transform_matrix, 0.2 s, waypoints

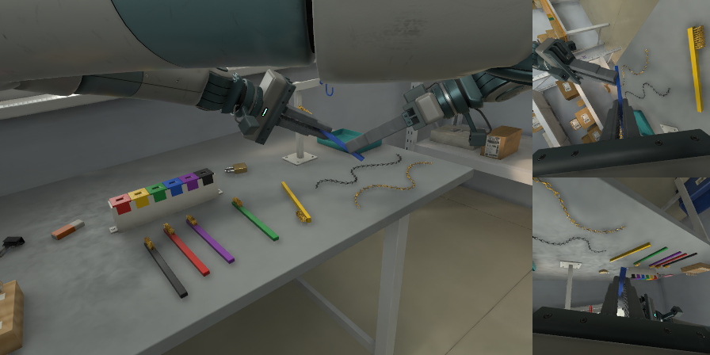R 524 277 132, 22 83 -51, -90 37 22, 11. L 558 338 156, 42 -77 -48, 2 54 -84, 7. Camera -113 369 369, 90 13 -42, 10 -99 -9
right matrix: -0.372 -0.901 0.223 0.524 -0.407 0.374 0.833 0.277 -0.834 0.219 -0.506 0.132; gripper: 0.011
left matrix: -0.908 0.023 0.417 0.558 -0.340 0.542 -0.768 0.338 -0.244 -0.840 -0.485 0.156; gripper: 0.007

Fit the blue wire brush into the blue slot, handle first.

right matrix: -0.368 -0.902 0.225 0.525 -0.402 0.373 0.836 0.277 -0.838 0.218 -0.500 0.133; gripper: 0.026
left matrix: -0.908 0.023 0.417 0.558 -0.339 0.543 -0.768 0.338 -0.244 -0.839 -0.486 0.156; gripper: 0.000
